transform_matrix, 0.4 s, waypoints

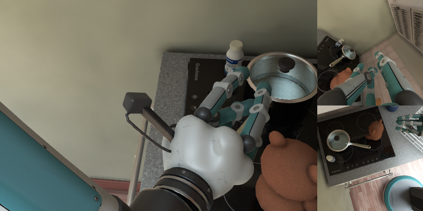R 337 -534 409, 99 -11 -8, -11 -99 -1, 35, tips 0 19 136, 28 -5 156, 17 24 156, -15 25 156, -30 -3 156. Camera -6 -581 779, 60 28 -75, 38 -92 -4
matrix: 0.074 -0.112 0.991 0.337 -0.017 -0.994 -0.111 -0.534 0.997 -0.008 -0.075 0.409; gripper: 0.035; thumb: 0.000 0.019 0.136; index: 0.028 -0.005 0.156; middle: 0.017 0.024 0.156; ring: -0.015 0.025 0.156; little: -0.030 -0.003 0.156

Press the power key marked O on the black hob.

matrix: 0.074 -0.112 0.991 0.338 -0.015 -0.994 -0.111 -0.534 0.997 -0.007 -0.076 0.408; gripper: 0.019; thumb: 0.000 0.008 0.143; index: 0.023 -0.007 0.121; middle: 0.013 0.019 0.121; ring: -0.014 0.020 0.122; little: -0.022 -0.006 0.121
